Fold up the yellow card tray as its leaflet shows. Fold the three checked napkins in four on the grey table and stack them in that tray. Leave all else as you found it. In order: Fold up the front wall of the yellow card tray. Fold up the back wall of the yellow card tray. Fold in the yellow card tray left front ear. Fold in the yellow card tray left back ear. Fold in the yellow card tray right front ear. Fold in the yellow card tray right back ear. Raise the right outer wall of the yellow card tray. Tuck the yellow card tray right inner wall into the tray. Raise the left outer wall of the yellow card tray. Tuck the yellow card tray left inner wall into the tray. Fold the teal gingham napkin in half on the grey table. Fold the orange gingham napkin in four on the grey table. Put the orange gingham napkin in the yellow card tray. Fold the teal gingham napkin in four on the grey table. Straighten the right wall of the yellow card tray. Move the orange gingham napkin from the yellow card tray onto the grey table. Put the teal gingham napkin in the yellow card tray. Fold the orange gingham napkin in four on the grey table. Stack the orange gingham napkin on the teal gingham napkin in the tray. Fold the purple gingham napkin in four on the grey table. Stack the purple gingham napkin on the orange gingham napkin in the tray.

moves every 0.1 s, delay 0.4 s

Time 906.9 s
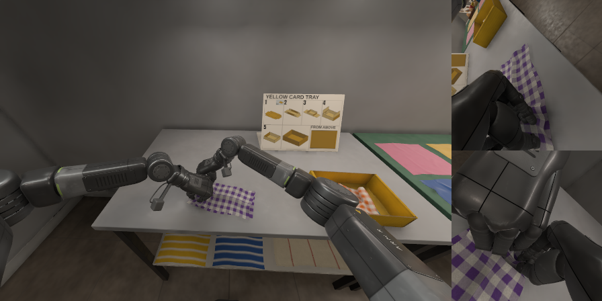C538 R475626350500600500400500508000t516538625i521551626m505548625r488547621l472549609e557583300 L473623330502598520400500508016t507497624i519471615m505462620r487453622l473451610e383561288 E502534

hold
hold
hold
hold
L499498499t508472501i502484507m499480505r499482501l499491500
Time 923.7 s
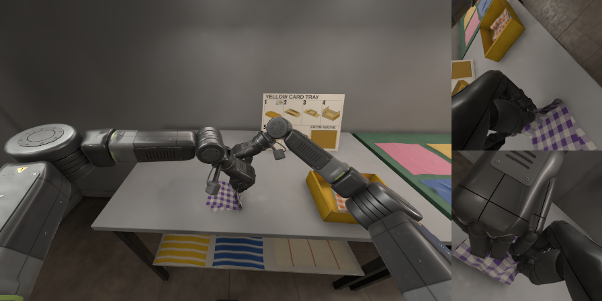C538 R506605348489599501401489503000t516538625i521551626m505547625r488547621l472549609e583580294 L505605329490597523401489503000t513461625i521450626m504450627r488453621l472451609e411547304 E502534

R488505499500500503500 L487506499500500503500
R488506499500500503500 L487506500500500503500
R488507500 L489507500500500503500
R489507500500500502500 L490507499
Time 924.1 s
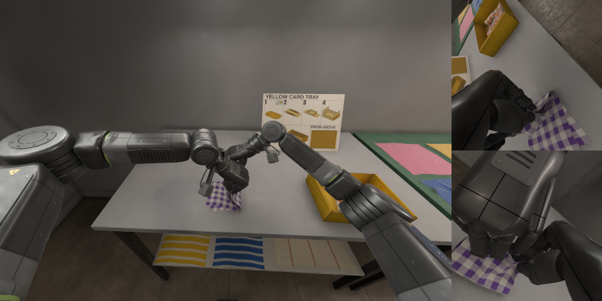C538 R499607349485599501401485503000t516538625i521551626m505547625r488547621l472549609e580582294 L499607329486596523401485503000t513461625i521450626m504450627r488453621l472451609e408547303 E502534

R491507499500500502500 L491507499501500502500
R493506499 L493505499
R495504499501500501500 L495503499500500502500
L497502499
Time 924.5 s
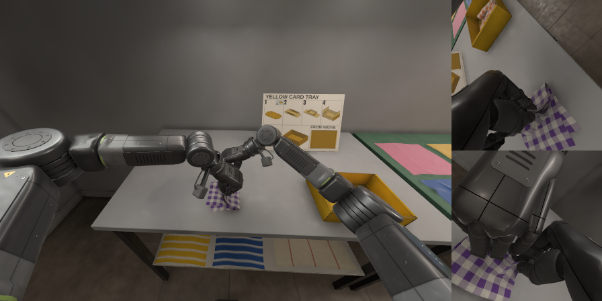C538 R495610349482598501402482503000t516538625i521551626m505547625r488547621l472549609e577585294 L495610329482596523402481503000t513461625i521450626m504450627r488453621l472451609e405548302 E502534

R500500499500500501500
R500499499
hold
hold
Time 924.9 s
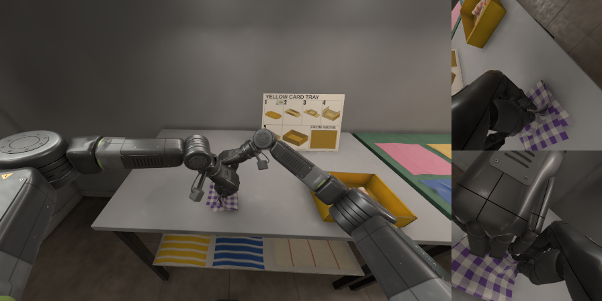C538 R492613349480598501402480503000t516538625i521551626m505547625r488547621l472549609e575587294 L491613329480595523402479503000t513461625i521450626m504450627r488453621l472451609e404549302 E502534

hold
hold
R501499499 L501499499
hold
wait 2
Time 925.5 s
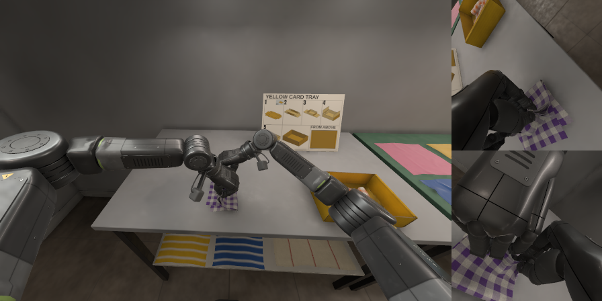C538 R492613349479598501402479503000t516538625i521551626m505547625r488547621l472549609e575587294 L491613329480595523402479503000t513461625i521450626m504450627r488453621l472451609e404549302 E502534

hold
R499500499 L499500499
R498501499 L498501499
R497503499 L497503499
R496504499 L496504499
R496504499500500501500 L496504499
R496503499 L496504499500500501500
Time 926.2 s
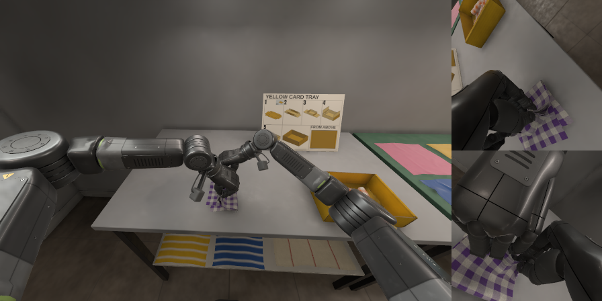C538 R492613349479598501402479503000t516538625i521551626m505547625r488547621l472549609e575587294 L491613329480595523402479503000t513461625i521450626m504450627r488453621l472451609e404549302 E502534

R496503499 L496504499
R496504499 L496504499
R498505499 L498504499e500499500
R499505499 L499504499
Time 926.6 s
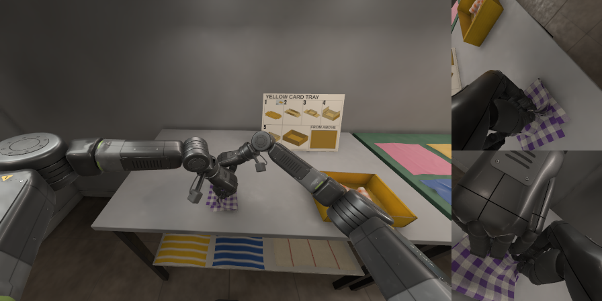C538 R490615349479598501402478503000t516538625i521551626m505547625r488547621l472549609e574588294 L490615329480595523402479503000t513461625i521450626m504450627r488453621l472451609e403550301 E502534

R500505499500500501500 L501504499
R501505499 L501505499
R502505499 L501506499
R503504499 L502505499
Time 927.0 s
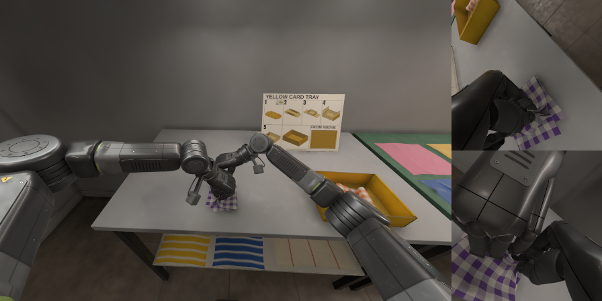C538 R489617349478598501402478503000t516538625i521551626m505547625r488547621l472549609e573589294 L488617329479595523403478503000t513461625i521450626m504450627r488453621l472451609e402550301 E502534

R503504499 L502504499
R502504499 L503504499
R501503499 L502503499
hold
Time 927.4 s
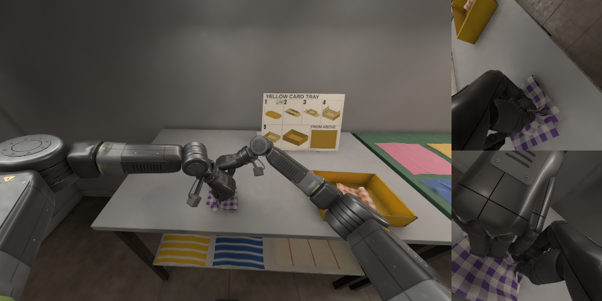C538 R489619349477597501403477503000t516538625i521551626m505547625r488547621l472549609e573591293 L488619329479595523403478503000t513461625i521450626m504450627r488453621l472451609e402551301 E502534

hold
hold
R500499499500500499500t503535482i498480491m500491495r500502501l500501500 L500499499t506465481i497521490m501511493r499499501l500498500
R500499499500500497500t501517492i500498498m499503498r499509501l498507501 L500500499500500498500t504483492i499506497m500499497r499491501l498493501
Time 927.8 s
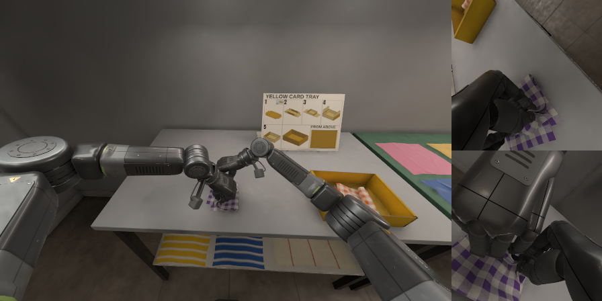C538 R490621349477597501403477503000t516538625i521551626m505547625r488547621l472549609e573591293 L489621329479595523403478503000t513461625i521450626m504450627r488453621l472451609e403552302 E502534

R500499499500500495500t499494499i500512501m498514501r499519501l499518501 L499500499500500496500t502508499i500487500m501484499r499481501l498482501
R499500499500500494500t498483500i499515499m499522500r500521500l500520500 L499500499500500494500t502519501i499481501m501482500r500479501l500476500
R499500499500500494500t498478501i499519499m499521500 L499499500501499493500t502522501i499481500m502485499r501487500l502482499
R499500499500500494500t499485501i500513499r501509499l501508499 L499500499500499493500t500515501i499487499m501489500r501491499l502492499
R500499499500500493500t500495500i500507500m499504500l501506500e496489506 L499500499500500493500t500504500i500495499m501494500l501497499
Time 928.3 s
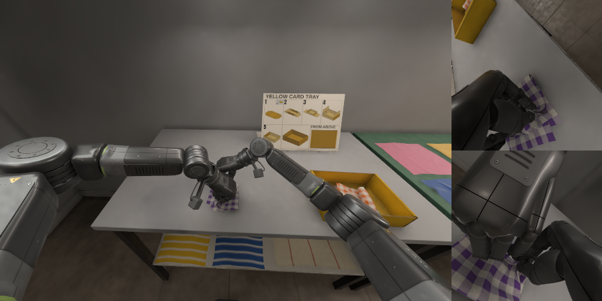C538 R490621349480598500402480503000t517540624i522553626m506550625r487552622l471553610e573591293 L489621329480595523402479503000t513460624i522448626m502449625r487448622l471447610e403552302 E502534

R500499500501500493500i500501500r500502500l501504500 L499500499500501493500l500499500
R500499499500500493500t500501500 L499498499500500494500
R499498499500500494500 L500499499500500494500
R500498499500500495500 L501499499500500495500
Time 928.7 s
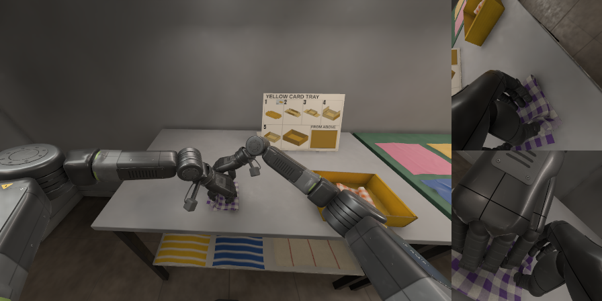C538 R490622349488599500401488503037t515521624i521572625m504572625r488571622l472571609e572589295 L489622329489597522401488502036t515480624i521428625m504429625r488429622l473426609e399555300 E502534

R500498499500500496500 L500499499500500496500
hold
hold
hold
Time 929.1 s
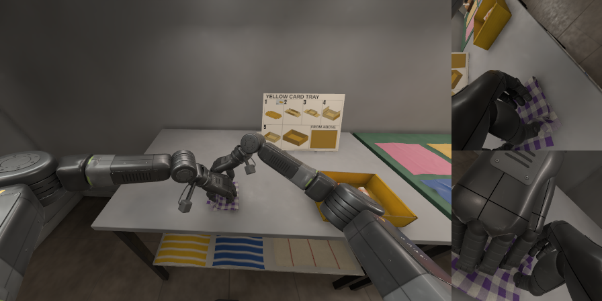C538 R490622349497600500400497503036t515521624i521572625m504572625r487573622l473575609e570585297 L489622329498597523400497503036t515479625i521428625m504428625r488427622l473425609e395558297 E502534

R500500499 L500499499500500500500
R499501499500500501500 L498500499500500499500
R498502499 L495501499500500498500
R498502498500500501500 L494501499500500497500
R499503498 L495502499500500497500
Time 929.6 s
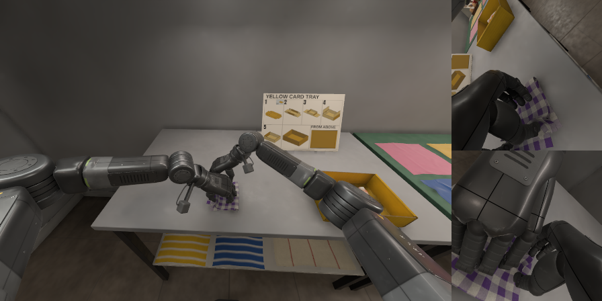C538 R490622349500600500400500503036t515521624i521572625m504572625r487573622l473575609e569584298 L489622329500597522400500503036t515479625i521428625m504428625r488427622l473425609e394559296 E502534

R500504499 L497504499
R501503500 L499505499
R501502499 L500504499
hold
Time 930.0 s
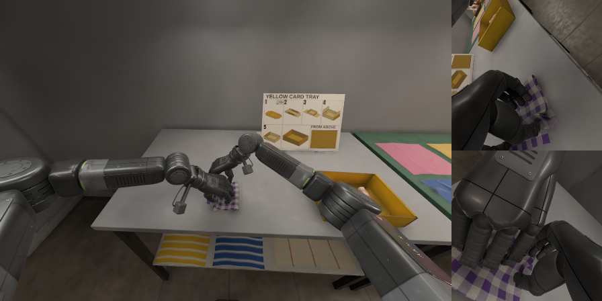C538 R489623348499600500400499503036t515521624i521572625m504572625r487573622l473575609e568584297 L488622329503597522400503503036t515479625i521428625m504428625r488427622l473425609e391560295 E502534

hold
hold
R500499499 L501499499
R500500500 L501500499
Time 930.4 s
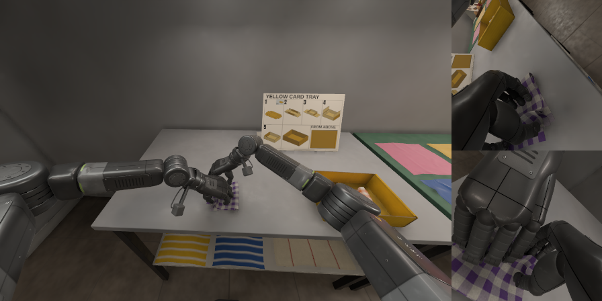C538 R489625349499600500400499503036t515521624i521572625m504572625r487573622l473575609e568585297 L487624329504597522400504503036t515479625i521428625m504428625r488427622l473425609e390561294 E502534

R500501500 L501502500
R501502499 L501502500
L501502500
R501501499 L501502500
R500501499
Rt501500500 L500502499500500500500
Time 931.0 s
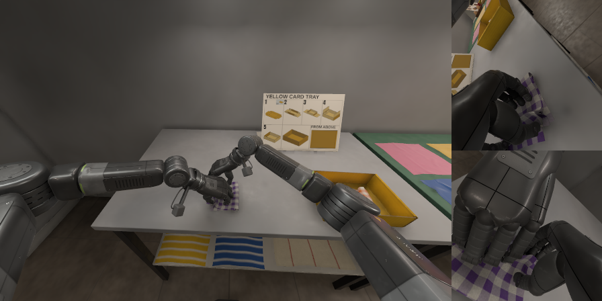C538 R489625349499600500400499503036t515521624i521572625m504572625r487573622l473575609e568585297 L487625329504597522400504503036t515479625i521428625m504428625r488427622l473425609e390562294 E502534

hold
R501501499
hold
hold
